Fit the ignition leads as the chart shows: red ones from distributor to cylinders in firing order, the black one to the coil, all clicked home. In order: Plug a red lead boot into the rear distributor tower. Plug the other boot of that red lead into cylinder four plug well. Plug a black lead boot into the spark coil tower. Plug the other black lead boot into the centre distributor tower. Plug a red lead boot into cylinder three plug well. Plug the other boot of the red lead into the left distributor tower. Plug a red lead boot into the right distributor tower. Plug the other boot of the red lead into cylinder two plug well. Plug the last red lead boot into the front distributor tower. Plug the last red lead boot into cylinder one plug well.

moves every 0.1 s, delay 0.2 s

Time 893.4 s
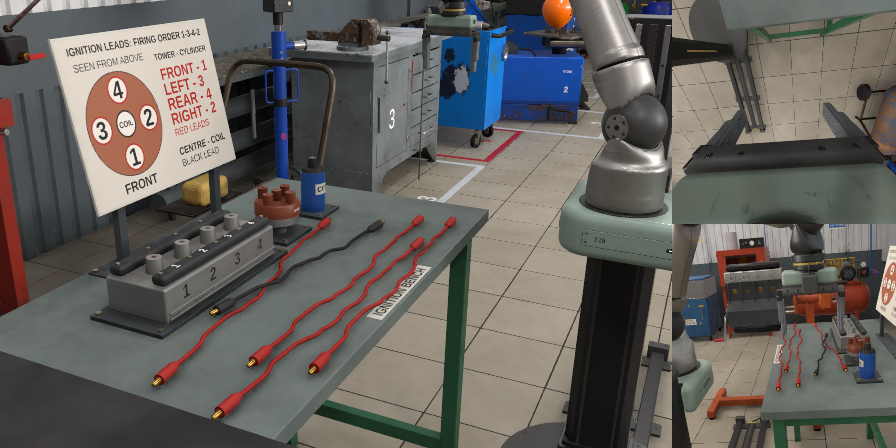C520 R569570714500600500411500545110e614495637

hold
B502500498
B509500492
B518500484
B528501477
B536501470
B543502463
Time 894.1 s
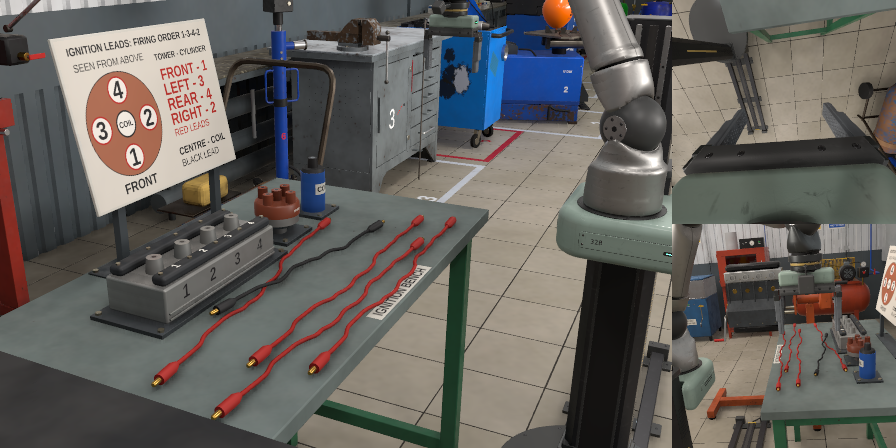C520 R570571712500600500412500548110e613495635

B550504457
B556506453
B561509449
B564511446
B565514445
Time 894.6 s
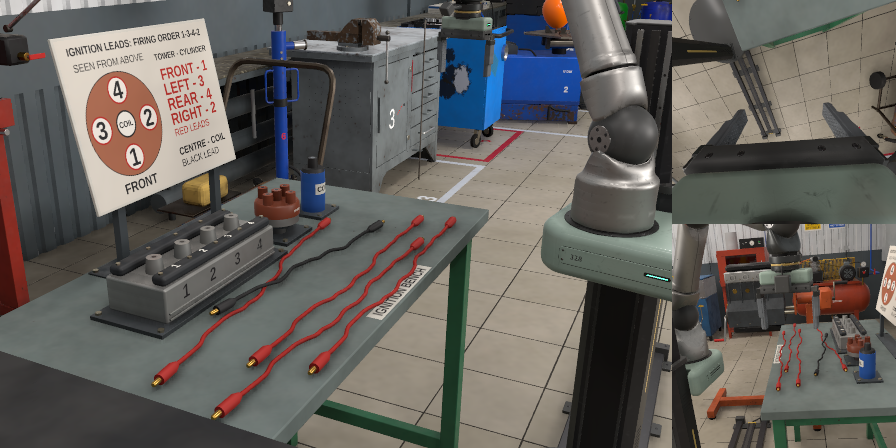C520 R577571698500600500421500561110e607495616

B565518444
B564521444
B561522446
B556523449
B551524452
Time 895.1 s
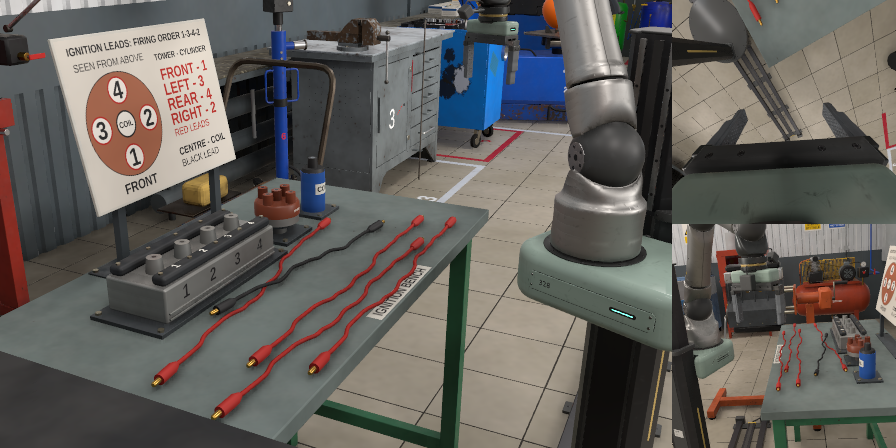C520 R587570673500600500436500577110e599495588

B545523457
B539521462
B531519469
B523516476
B516510483
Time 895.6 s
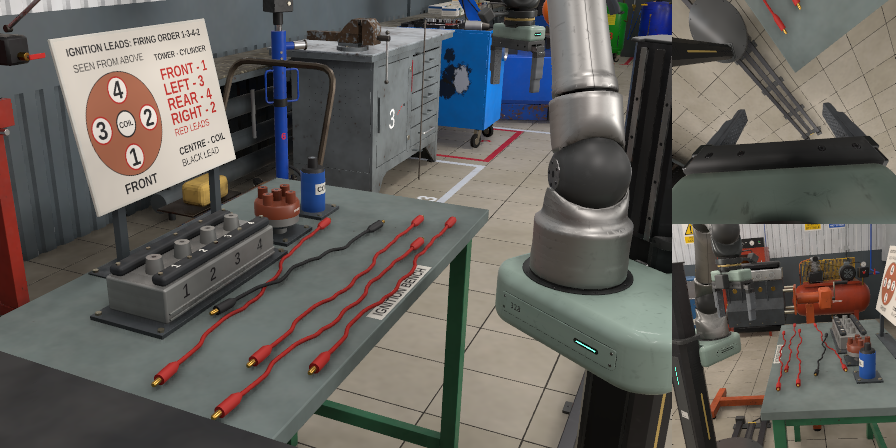C520 R597570649500600500451500587110e592495560

B509505490
hold
hold
hold
hold
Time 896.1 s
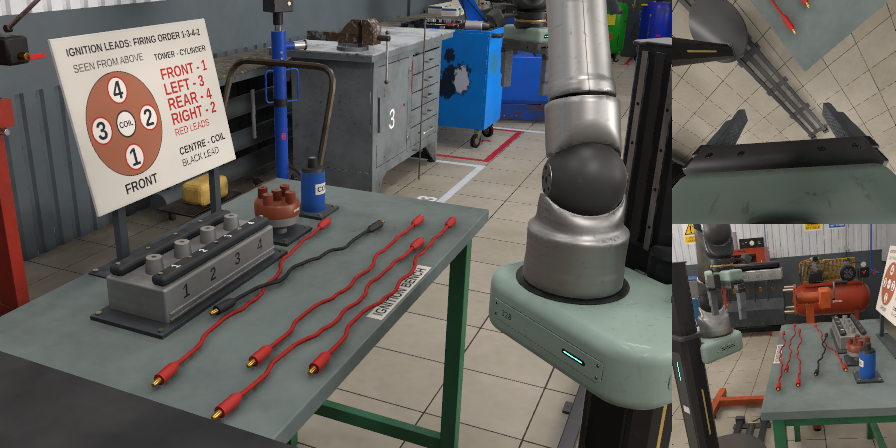C520 R599570644500600500454500589110e591495556

hold
R500501500
R500504500e500504500
R500509500e500509500
R500514500e500514500
R500518500e500518500
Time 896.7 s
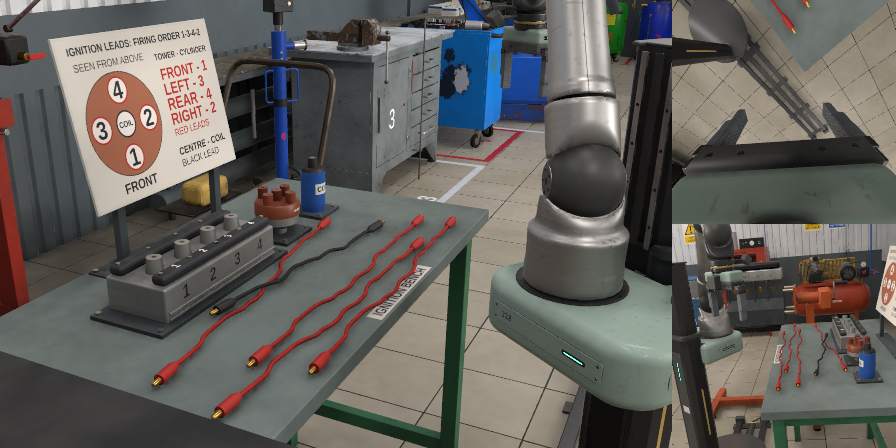C520 R599572644500600500454500589110e591496556

R500521500e500520500
R500525500e500521501
R500525500e500521501
R500521500e500521500
R500519500e500521500
